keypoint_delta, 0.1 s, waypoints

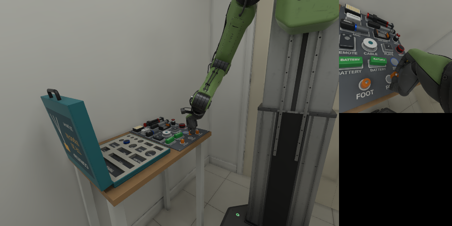R 95 328 749, -1 100 4, -15 -4 99, 5, tips 18 32 106, 19 60 108, 7 45 63, -10 42 56. Base. Camera 1159, -2 27 96, 100 6 0

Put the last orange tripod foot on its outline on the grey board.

R498519500501500502503500492t500508496i502490495m500500500r500500500
